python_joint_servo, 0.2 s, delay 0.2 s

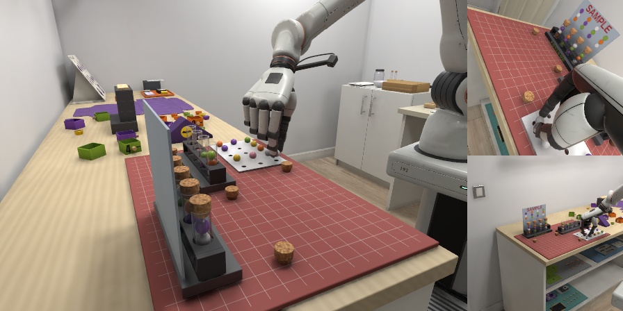R joints 37 11 114 34 55 -110, 545 -200 47, 2 1 -100, 89 45 2, 1, tips 21 50 176, 22 83 178, 9 62 100, -14 57 89, -30 56 80. Torso joints 427. Camera 1007 302 277, -52 -78 -35, -83 56 -2
arm.servo_j([0.649, 0.188, 1.992, 0.597, 0.968, -1.928])
arm.gripper.move(0.001)
arm.move_thumb(0.021, 0.050, 0.176)
arm.move_index(0.022, 0.083, 0.178)
arm.move_middle(0.009, 0.062, 0.100)
arm.move_ring(-0.014, 0.057, 0.089)
arm.move_little(-0.030, 0.056, 0.080)
torso.move(0.427)

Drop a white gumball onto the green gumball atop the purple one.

arm.servo_j([0.597, 0.255, 1.757, 0.463, 1.071, -1.760])
arm.gripper.move(0.000)
arm.move_thumb(0.022, 0.060, 0.174)
arm.move_index(0.023, 0.075, 0.175)
arm.move_middle(0.009, 0.062, 0.093)
arm.move_ring(-0.014, 0.058, 0.083)
arm.move_little(-0.029, 0.057, 0.075)
